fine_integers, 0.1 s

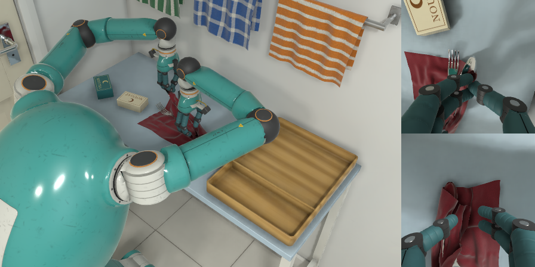R 458 -49 53, 2 -1 -100, -100 1 -2, 29, tips 0 -24 145, 12 22 147, -12 22 147. L 531 114 97, 4 0 -100, 100 -1 4, 0, tips 0 9 145, 12 -1 146, -12 2 145. Base. Camera -294 -730 966, 56 47 -68, 65 -76 1
45829,-4861,5260,-22056,22217,-354,2874,0,-2350,14544,1152,2225,14689,-1151,2243,14708,53081,11425,9695,22087,21929,352,0,0,901,14468,1151,-130,14552,-1151,228,14533,0,0,0

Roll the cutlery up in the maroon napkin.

45827,-4862,5361,-22056,22219,-357,2870,0,-2354,14583,1151,2182,14670,-1152,2190,14688,53173,11452,9659,22114,21958,295,0,0,345,14243,1151,362,14336,-1152,566,14365,18,-2,-1
